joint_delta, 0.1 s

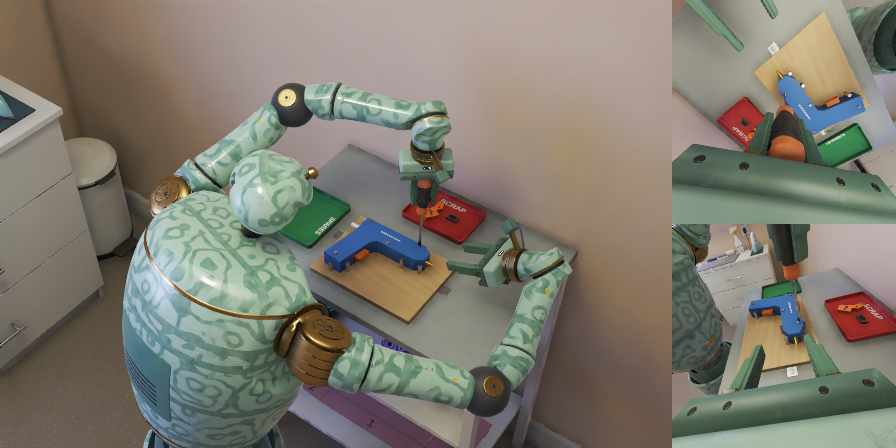R joints 83 46 -52 81 -80 105 -104, 566 -165 123, -24 88 -41, 96 27 -1, 56. L joints 140 -2 -105 62 -91 111 79, 568 -34 196, 0 -1 -100, -82 57 0, 30. Torso joints 149. Base. Camera -444 -1041 1514, 43 56 -70, 79 -61 0

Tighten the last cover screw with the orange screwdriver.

R501499500499500501500500 L496497497496501498240470 B500500500
